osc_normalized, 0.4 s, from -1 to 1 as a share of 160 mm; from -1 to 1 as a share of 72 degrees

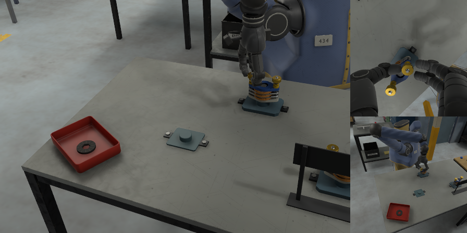R 441 -438 94, 0 1 -100, -100 8 0, 28, tips 0 -27 159, 15 23 160, -15 23 160. Base. Camera 1472 -820 773, -80 11 -59, 19 98 -8

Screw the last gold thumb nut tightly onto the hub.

[0.026, 0.004, -0.002, -0.003, -0.001, 0.352, 0.67, 0.000, 0.009, 0.000, 0.000, 0.000, 0.000, 0.000, 0.000, 0.000, 0.000, 0.000, -0.001]
